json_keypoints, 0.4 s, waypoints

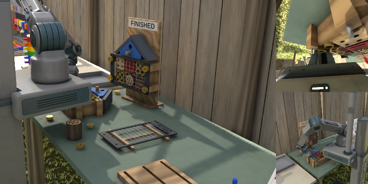R 238 249 88, -57 -42 -70, 59 -81 0, 27. Base. Camera -557 -1234 597, 63 72 -30, 76 -65 3
{"arm": {"points": [306.9, 300.1, 172.0, 224.1, 268.0, 88.0, 251.8, 230.3, 88.1]}, "base": [0.0, 0.0, 0.000]}

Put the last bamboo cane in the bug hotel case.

{"arm": {"points": [306.2, 300.3, 170.7, 220.4, 272.3, 86.6, 254.0, 226.5, 86.8]}}
